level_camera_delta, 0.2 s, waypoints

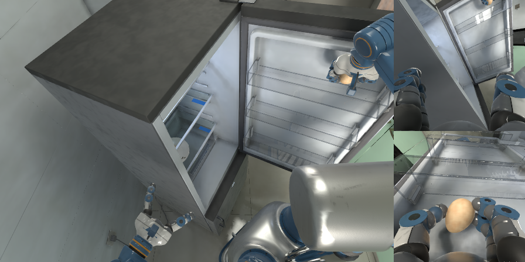R 389 510 503, 23 88 41, -87 0 49, 36, tips 0 -30 115, 15 28 117, -15 30 117. L -182 635 181, 50 11 86, 78 36 -51, 115, tips 0 72 116, 15 -71 117, -15 -71 117. Camera 1168, -13 82 56, 99 15 0

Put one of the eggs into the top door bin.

R501512503500500500485t500505499i499497499m502495498 L500500500
